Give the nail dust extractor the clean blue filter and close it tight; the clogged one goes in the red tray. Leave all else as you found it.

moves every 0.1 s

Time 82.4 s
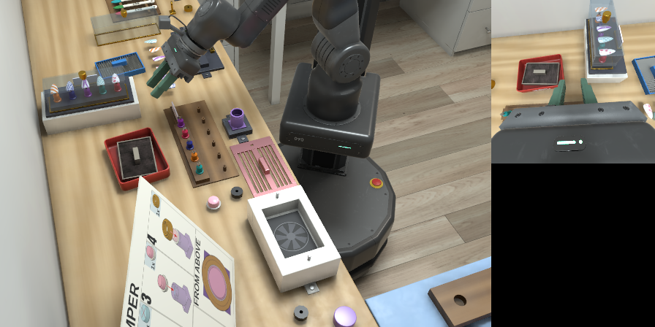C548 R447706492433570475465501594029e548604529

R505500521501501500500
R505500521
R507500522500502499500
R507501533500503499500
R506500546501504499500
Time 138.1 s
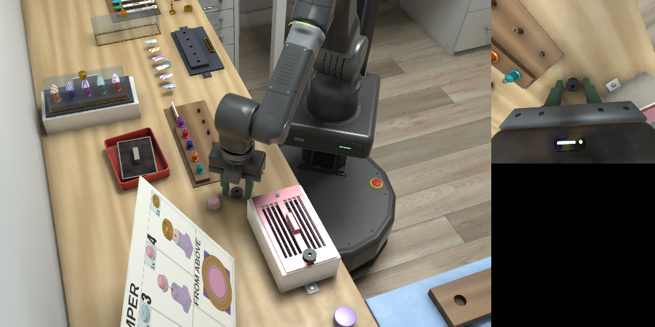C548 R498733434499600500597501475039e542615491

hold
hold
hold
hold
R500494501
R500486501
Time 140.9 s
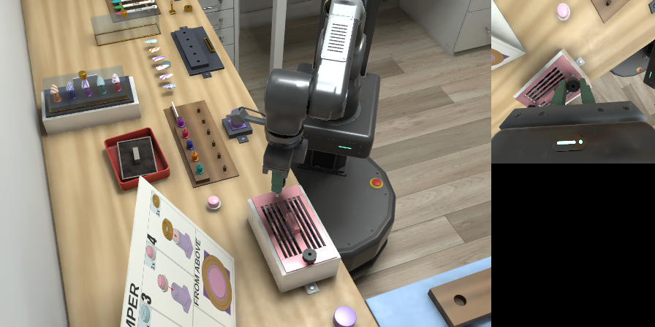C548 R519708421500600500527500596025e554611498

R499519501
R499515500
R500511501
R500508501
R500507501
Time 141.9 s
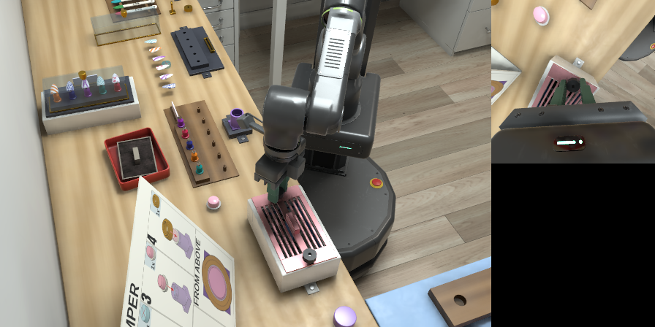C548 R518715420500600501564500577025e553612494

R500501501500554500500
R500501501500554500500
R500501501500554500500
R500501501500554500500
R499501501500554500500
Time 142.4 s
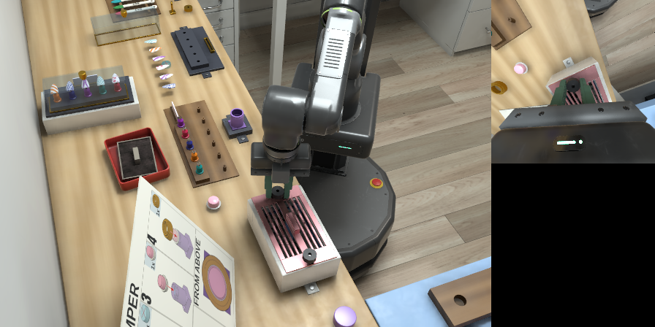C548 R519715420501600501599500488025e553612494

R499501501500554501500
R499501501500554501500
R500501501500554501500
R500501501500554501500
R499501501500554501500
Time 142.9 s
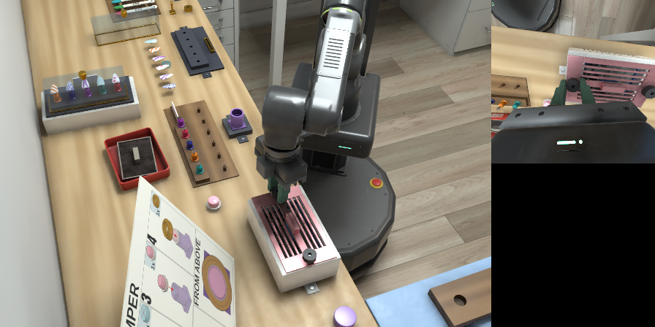C548 R519715420501600500543500410025e553612494

R499501501500554501500
R499501501500554501500
R499501501500554501500
R499501501500554501500
R499501501500554501500
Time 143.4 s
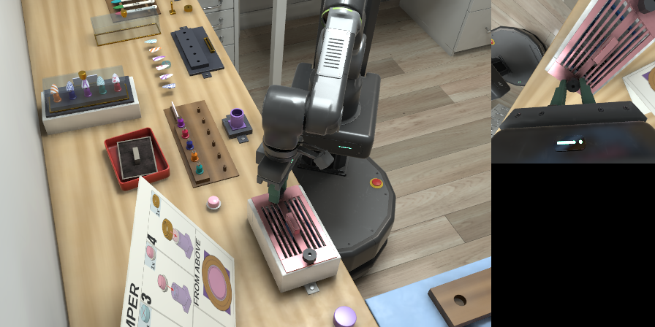C548 R519715420500600500447500415025e553612494

R500501501500554500500
R500501501500554500500
R499501501500554501500
R499501501500551500510
R499501501500534500509
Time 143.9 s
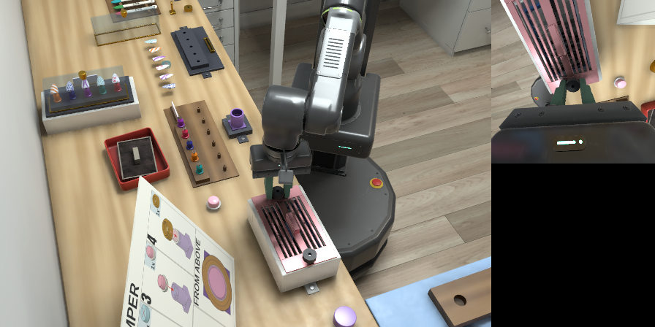C548 R519715420501600500400501493025e553612494

R500501501500515501500
R500501501500506500500
R500501501500500500500
R500499501500480500500
R500498501500458500500
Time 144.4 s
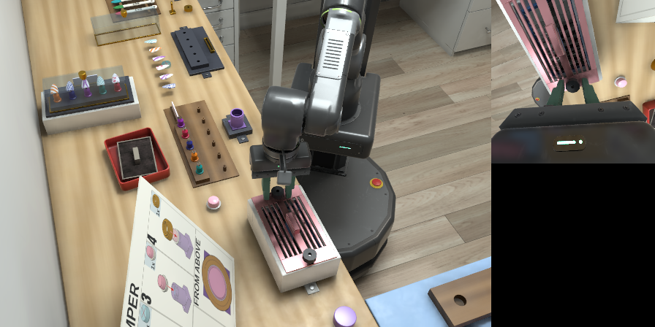C548 R518716420500600500402501480034e553612494

R500498501500448500500
R500499501500446500500
R501499501500446500500
R500499501500446500500
R500499501500446500500
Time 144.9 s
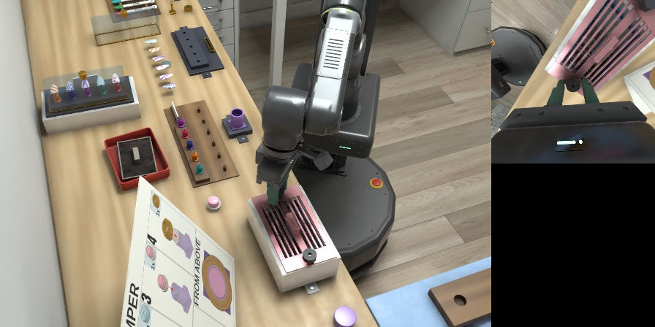C548 R518715421500600501465501406034e553612494

R500500501500446500500
R501500500500446500500
R501499500500447500500
R500499501500447500500
R500499501500446500500
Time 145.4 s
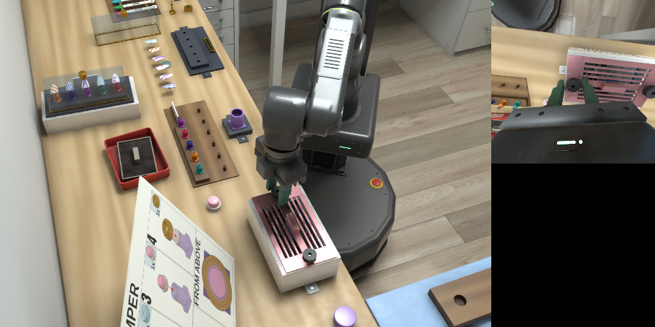C548 R518715420500600500560500420034e553612494

R500499501500446500500
R500499501500446500500
R500499501500446500500
R501499501500446500500
R501499501500446500500
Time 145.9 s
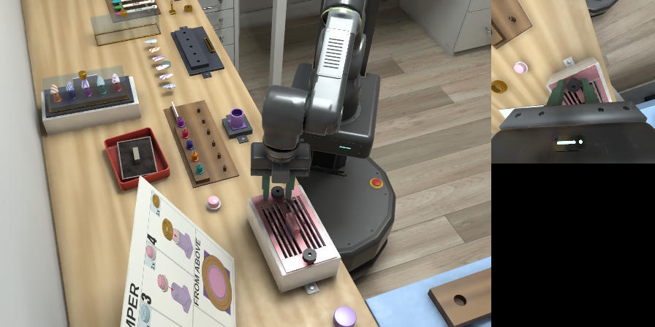C548 R518715420500600500600500509034e553612494

R500500501500446500500
R500500501500446500500
R500499501500446500500
R500499501500446500500
R500499501500446500500
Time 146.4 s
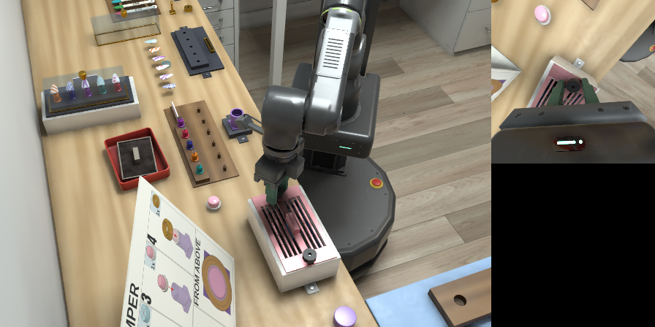C548 R518715420500600500545500589034e553612494

R501499501500446500500
R501499501500446500500
R500499501500447500500
R500499501500451500478
R500500501500470500500
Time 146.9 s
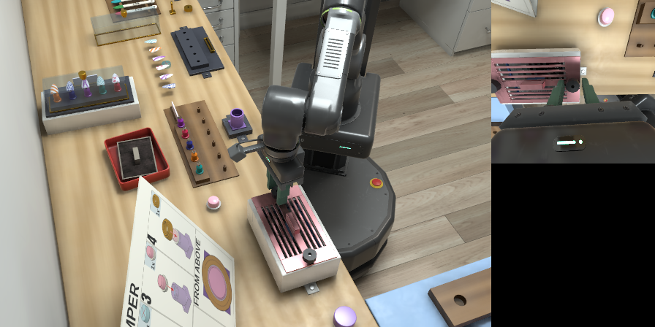C548 R518715421500600501454500589034e553612494

R500500501500491500500
hold
hold
R500499501
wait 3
R500499501500523500500
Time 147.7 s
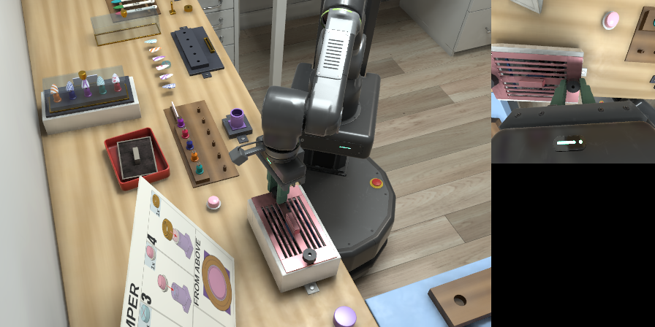C548 R518715420500600501452500588025e553612494

R500499501500545501500
R500499501500552501500
R500499501500552500500
R500499501500553501500
R500499501500553501500
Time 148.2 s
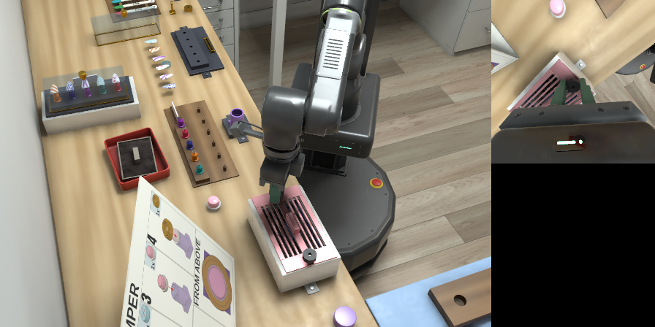C548 R518715420500600501541499591025e553612494

R500499501500553500500
R500499501500553500500
R500499500500553501500
R500499500500553501500
R500499500500553501500
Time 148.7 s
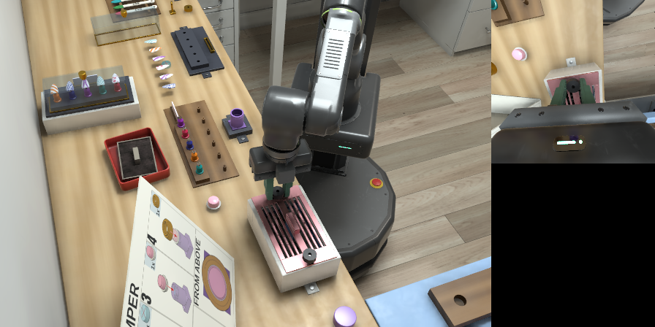C548 R518715421500600501599499515025e553612494

R500499500500553501500
R499499500500553501500
R499499500500553501500
R499499500500553501500
R499499500500553501500
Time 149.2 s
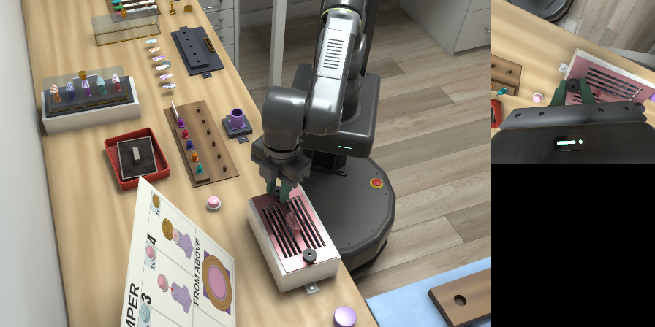C548 R519715421501600501567500425025e553612494

R499499500500553501500
R499499501500553501500
R499499501500553501500
R499499501500553501500
R499499501501553501500
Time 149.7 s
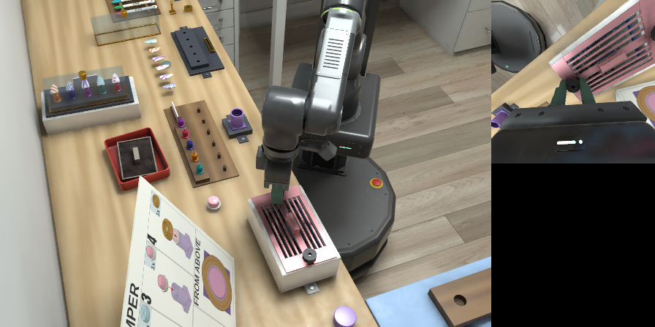C548 R519716420501600500474500404025e553612494

R499499501501553501500
R499499501500553501500
R499499501500553501500
R499499502500553501500
R499499502500550500510
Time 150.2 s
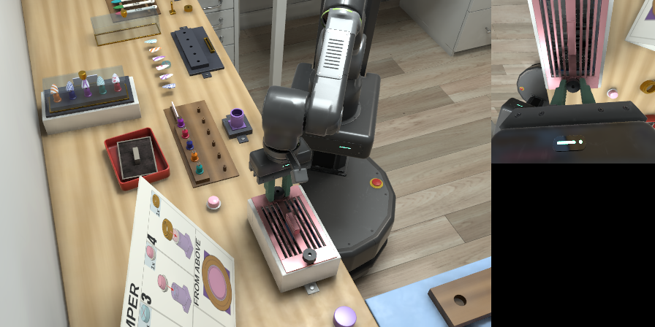C548 R519716420500600500405500470025e553612494

R499499502500533500509
R499499502501515501500
R499499502501506501500
R500499501500499500500
R501500501500479500500
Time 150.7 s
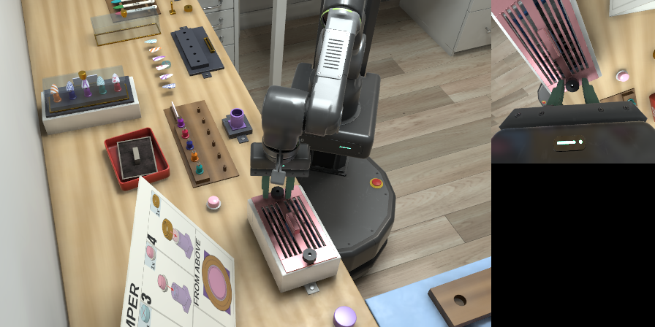C548 R518715420500600500400500500034e553612494

R500500501500458500500
R500499501500448500500
R500499501500446500500
R501499501500446500500
R501499501500446500500
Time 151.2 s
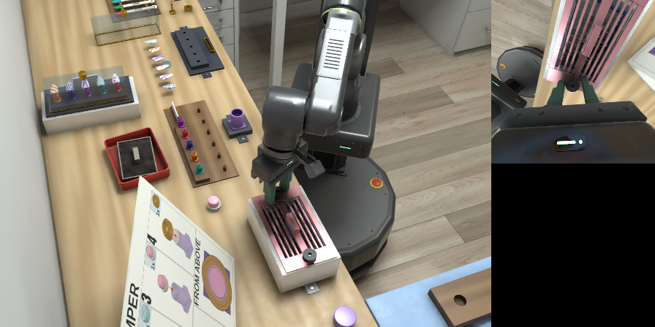C548 R518715420500600500438500421034e553612494

R500499501500446500500
R500499501500446500500
R500500501500446500500
R501500501500446500500
R501499501501446500500
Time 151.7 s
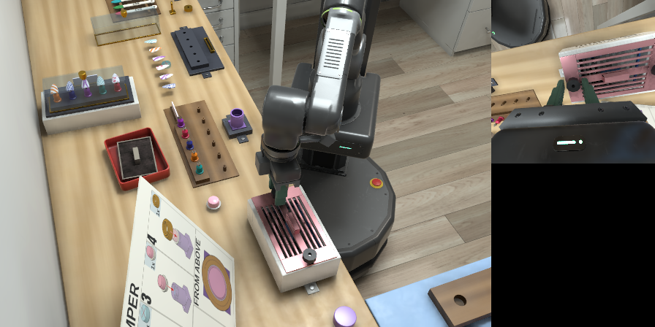C548 R518716420500600500534500406034e553612494

R500499501501446500500
R500499501500447500500
R500499501500447500500
R500499501500446500500
R500499500500446500500
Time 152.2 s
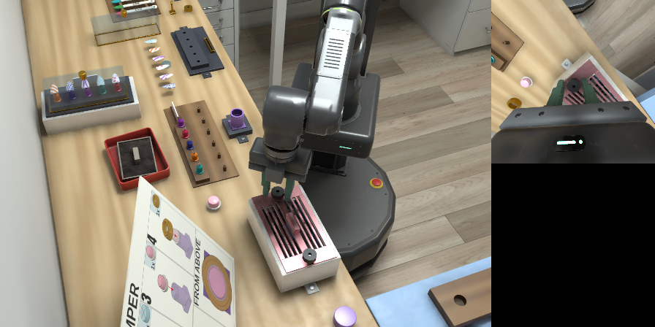C548 R518715421500600500598500479034e553612494

R500499501500446500500
R501499501500446500500
R501499501500446500500
R500499501500446500500
R500500501500446500500
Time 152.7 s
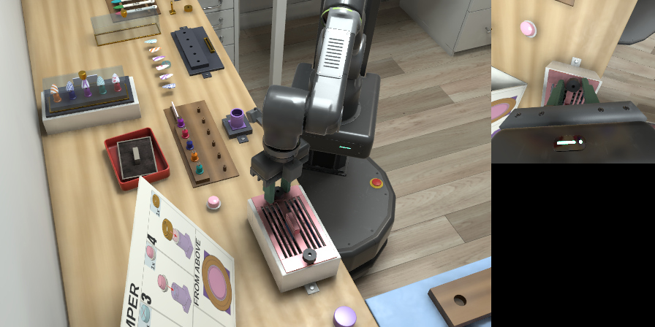C548 R518715421500600500570500572034e553612494

R500500501500446500500
R501499501500446500500
R501499501500446500500
R500499500500446500500
R500499500500450500478
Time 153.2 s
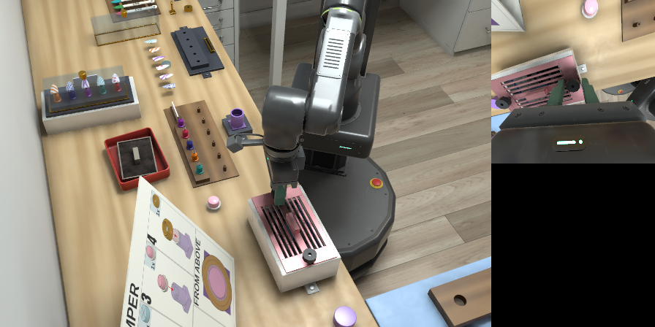C548 R518715420500600500476500597034e553612494

R500499501500471500500
hold
hold
R500499501500501500500
hold
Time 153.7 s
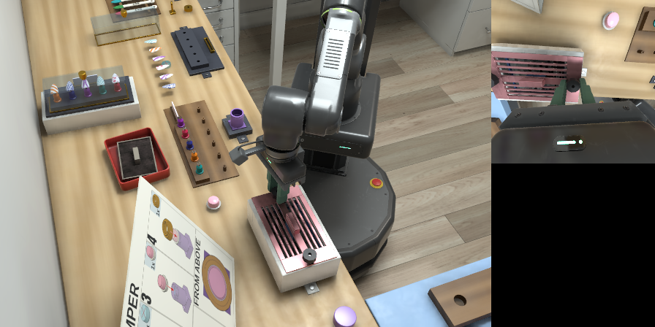C548 R518715420500600501452500588025e553612494

hold
hold
hold
R500499501500522500500
R500499501500545500500
R500499501500553501500
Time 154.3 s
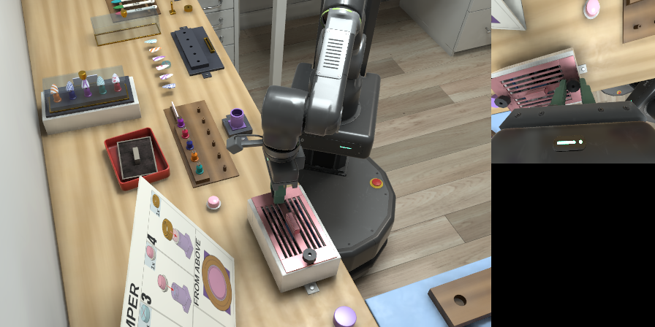C548 R518715420500600500493500600025e553612494

R500499501500553501500
R500499501500553500500
R500499501500553500500
R500499501500553501500
R500499501500553501500
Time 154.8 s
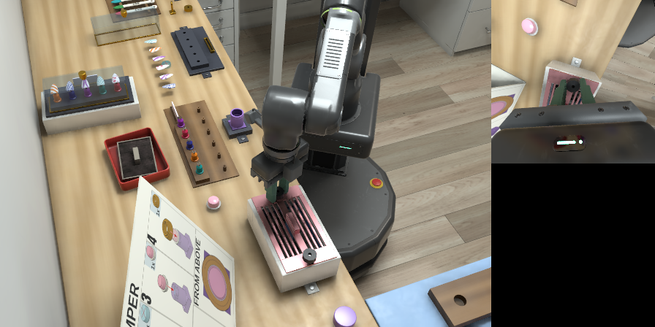C548 R518715421500600501580499560025e553612494

R500499501500553500500
R500499500500553500500
R500500500500553501500
R500500500500553501500
R499500500500553501500
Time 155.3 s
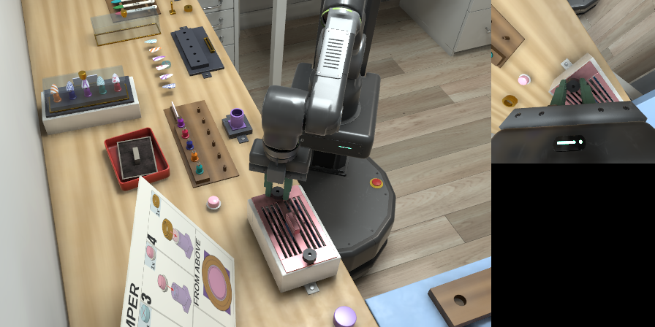C548 R519715421501600500594499466025e553612494

R499500500500553501500
R499500500500553501500
R499500500500553501500
R499500501500553501500
R499500501500553501500
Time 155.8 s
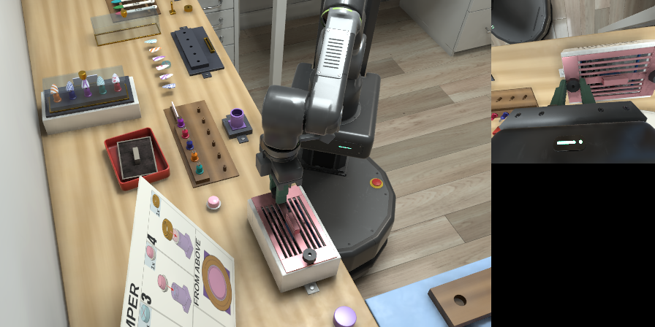C548 R519715420501600500522500403025e553612494

R499500501500553501500
R499500501501553501500
R499500501501553501500
R499500501500553500500
R499500501500553500500
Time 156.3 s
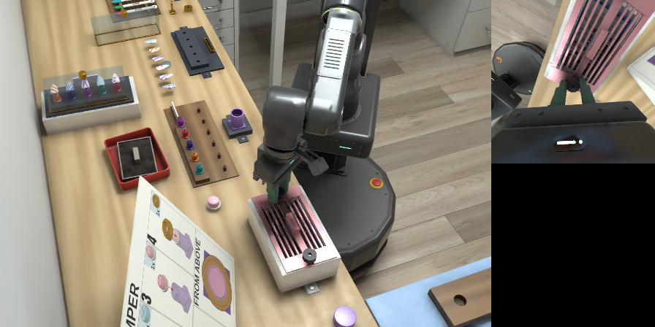C548 R519715420500600500430500428025e553612494

R499500501500553500500
R499500502500553500500
R499500502500549500510
R499500502500532500509
R499500502500514500500
